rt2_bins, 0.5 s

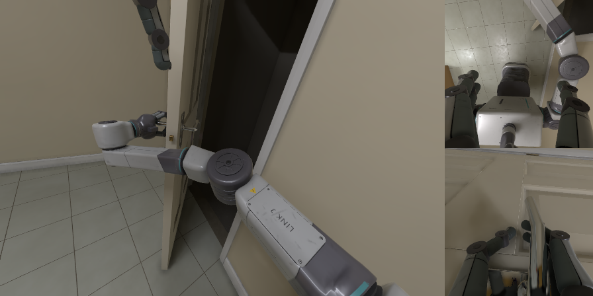R 895 -246 1004, 47 -88 -5, 14 2 99, 9, tips 0 -13 145, 12 12 146, -12 14 147. L 489 -32 1251, 0 0 -100, 0 -100 0, 126, tips 0 75 145, 12 -74 147, -12 -74 147. Camera 282 -54 1252, 68 -57 -46, -54 -82 21

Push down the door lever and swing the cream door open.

0 126 135 142 121 115 128 141 128 107 128 128 150 128 128 148 128 128 128 128 128 128 128 0 128 128 128 128 128 128 128 128 128
